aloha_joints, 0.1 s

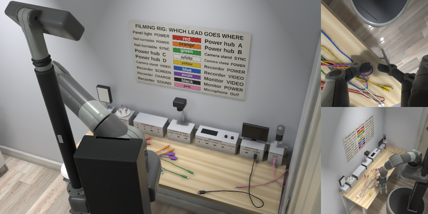R joints -66 58 -35 134 -60 -37 2, 372 182 42, 6 7 -100, -53 85 3, 15, tips 0 -21 158, 30 125 157, 0 18 160, -30 116 165. Torso joints 857. Base. Camera -809 -318 1312, 79 17 -59, 16 -99 -6
[-1.147, 1.006, -0.619, 2.345, -1.045, -0.644, 0.028, 0.10, 0.000, -0.021, 0.158, 0.030, 0.125, 0.157, 0.000, 0.018, 0.160, -0.030, 0.116, 0.165, 0.857, 0.000, 0.000, 0.000]

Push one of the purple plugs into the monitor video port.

[-1.123, 1.058, -0.595, 2.249, -1.090, -0.607, 0.082, 0.10, 0.000, -0.021, 0.157, 0.030, 0.125, 0.157, 0.000, 0.018, 0.160, -0.030, 0.122, 0.159, 0.857, 0.000, 0.000, 0.000]
